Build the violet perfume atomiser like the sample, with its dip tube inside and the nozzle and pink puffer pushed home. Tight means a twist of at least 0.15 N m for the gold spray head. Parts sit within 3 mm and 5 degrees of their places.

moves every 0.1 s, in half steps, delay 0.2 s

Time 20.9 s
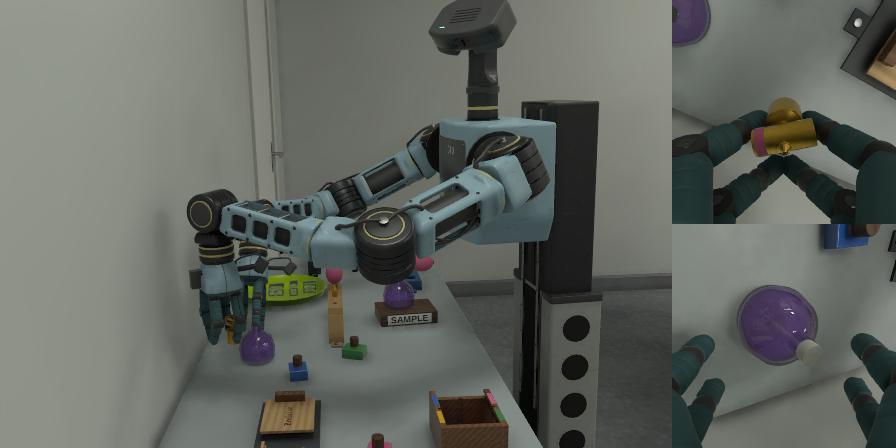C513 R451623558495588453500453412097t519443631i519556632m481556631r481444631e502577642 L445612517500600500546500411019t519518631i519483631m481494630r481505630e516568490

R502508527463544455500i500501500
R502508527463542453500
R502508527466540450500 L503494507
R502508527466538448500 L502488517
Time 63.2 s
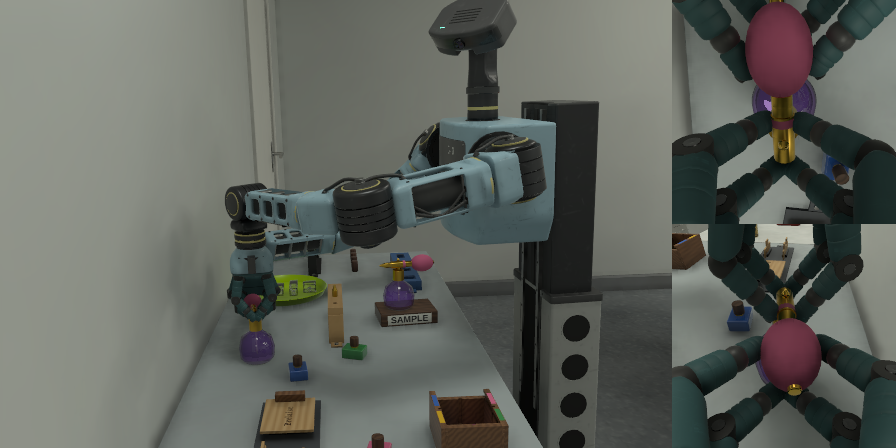C513 R453620569513537408401500486026t519483627i519525631m481504630r481495630e516594650 L455615552500600500599500514008t519511629i519487630m481496630r481505630e509556498

R501496515t500490501i500510499m500516500r500485500 L502490498t500511501i500491500m500484500r500514500
R500492531502498502500t500483502i500513499m500523500r500478500 L502482500t500519501i500485499m500479500r500518500
R499488551504498509500t500487503i500508500m500521501r500480501 L504472501500496500500t500513501i500490500r500516500
R499484569506496518500t500496502i500500501r500487500 L504466501500488500500t500505501m500489500r500510500
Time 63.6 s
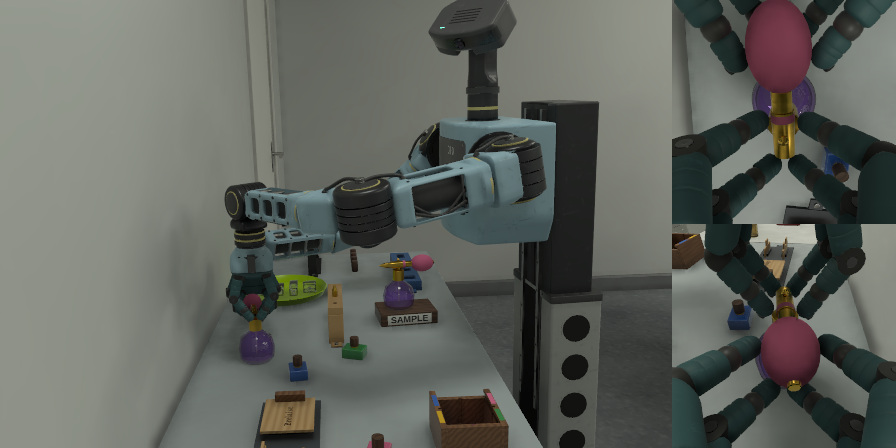C513 R452620571513537408401500486042t519475629i519532631m481513631r481486631e516594651 L455614552500600500599500514024t518520629i519480631m481487631r481514631e509556498

R506482585512492529500t500503501i500494500m500507500 L504466501500474500500t500499501
R513480593516488540500r500497500 L506472501500456500500
R519482592522484552500 L506480501500434500500
R526480587526482559500i500498500 L508488502500414500500m500499500e499508504
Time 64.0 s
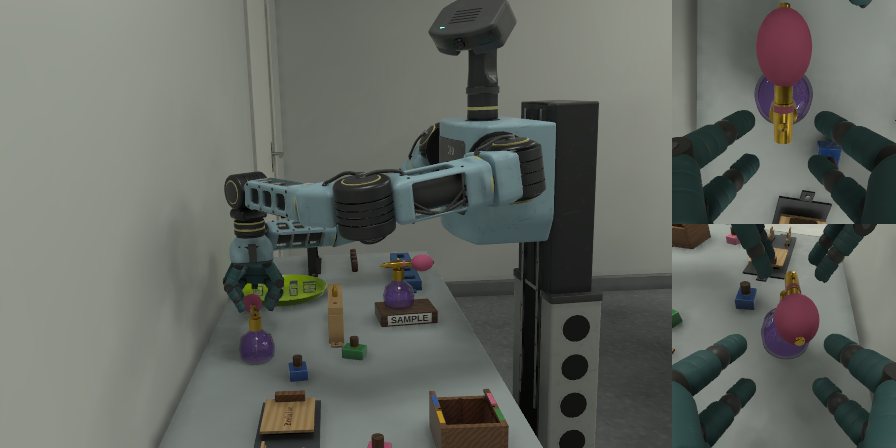C513 R452618583511543411402489483051t519467631i519535631m481530631r481470631e518594658 L455609552500600500597500523040t518528631i519472631m481473631r481527631e509554497

R530482578530478560500 L508494502500398500500
R534480571532474560500e531470574 L508498502500390500500
R536480559532472558500 L507498504500384500500
R540480550535468557500 L505498505500382500500
